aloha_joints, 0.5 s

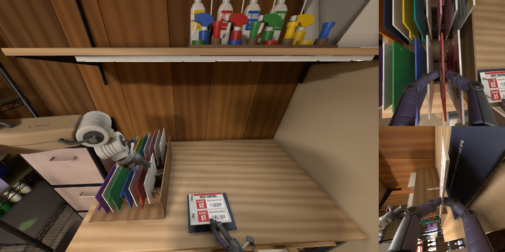R joints 13 31 -100 87 61 -1 -140, 334 -108 873, 84 50 -19, -20 -3 -98, 0, tips 0 -6 145, 0 7 146. L joints 99 30 -105 99 -65 -13 -111, 491 200 1036, 38 -9 -92, 1 -100 10, 12, tips 0 14 146, 0 -14 147. Torso joints 612. Base. Head -2 32. Camera 105 -3 1503, 85 -3 -53, -3 -100 0
[1.731, 0.520, -1.835, 1.720, -1.137, -0.221, -1.936, 0.09, 0.000, 0.014, 0.146, 0.000, -0.014, 0.147, 0.232, 0.545, -1.743, 1.510, 1.067, -0.026, -2.442, 0.00, 0.000, -0.006, 0.145, 0.000, 0.007, 0.146, 0.612, 0.000, 0.000, 0.000, -0.033, 0.559]

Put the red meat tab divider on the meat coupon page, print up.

[1.731, 0.520, -1.835, 1.720, -1.137, -0.221, -1.937, 0.00, 0.000, 0.007, 0.146, 0.000, -0.006, 0.146, 0.233, 0.546, -1.743, 1.513, 1.068, -0.027, -2.444, 0.08, 0.000, -0.016, 0.145, 0.000, 0.017, 0.146, 0.612, 0.000, 0.000, 0.000, -0.032, 0.560]
